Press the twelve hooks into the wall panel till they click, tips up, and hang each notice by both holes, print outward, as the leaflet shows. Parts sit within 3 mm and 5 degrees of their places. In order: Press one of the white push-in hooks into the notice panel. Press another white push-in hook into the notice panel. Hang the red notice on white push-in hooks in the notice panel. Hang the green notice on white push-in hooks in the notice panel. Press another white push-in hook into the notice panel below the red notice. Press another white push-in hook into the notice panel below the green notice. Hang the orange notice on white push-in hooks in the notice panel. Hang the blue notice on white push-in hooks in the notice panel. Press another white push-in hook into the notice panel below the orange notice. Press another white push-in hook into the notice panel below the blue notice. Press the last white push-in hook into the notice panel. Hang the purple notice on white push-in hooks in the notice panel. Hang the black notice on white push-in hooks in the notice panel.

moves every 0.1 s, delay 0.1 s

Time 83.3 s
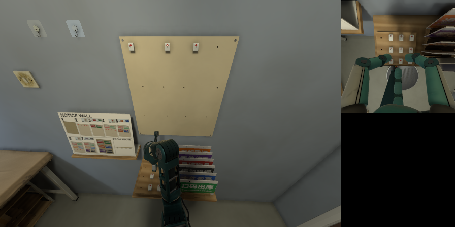C533 R483635342498596528586516451037t500473652i523513652m477513652e506637282 E586533

R482547484487501499500
R483548484487501499500
R485548485488501500500
R488545487491501500500
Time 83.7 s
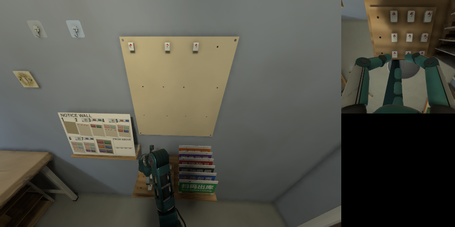C533 R475657334500600507585504448037t500473652i523513652m477513652e504643274 E586533

R492539491494500500500
R497531496
R500519499
R500508500
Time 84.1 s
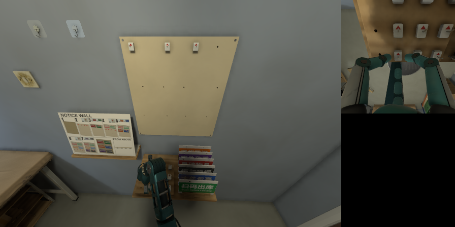C533 R473671331501600500585499447037t500473652i523513652m477513652e504647267 E586533

hold
hold
hold
R501506501
R501511502
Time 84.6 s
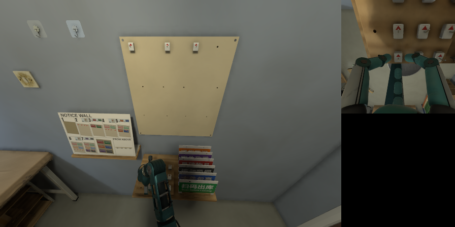C533 R472674331500600500585500447037t500473652i523513652m477513652e505647266 E586533

R501512501
R500509500
R500506499
hold
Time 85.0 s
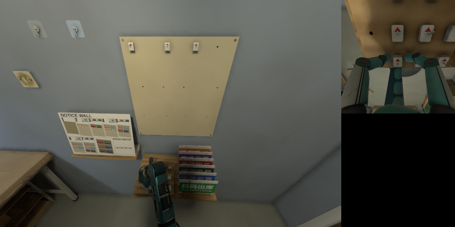C533 R473678331500600500585500447037t500473652i523513652m477513652e505648264 E586533

R500501500
Rt500503500i498499500m502499500
Rt500505500i496498500m504498500
Rt500505500
Rt500505500i496498500m504498500
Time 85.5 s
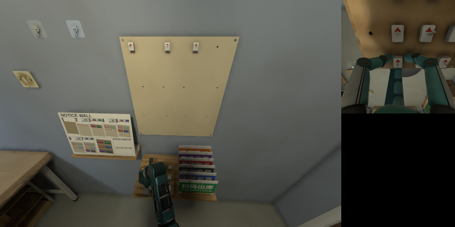C533 R473679331500600500585500447033t500476652i521512652m479512652e505648264 E586533

Rt500505500i496498500m504498500
Rt500502500i496498500m501500500
Rt500506498i493496497m507496497
Rt500518491i478487487m522487487
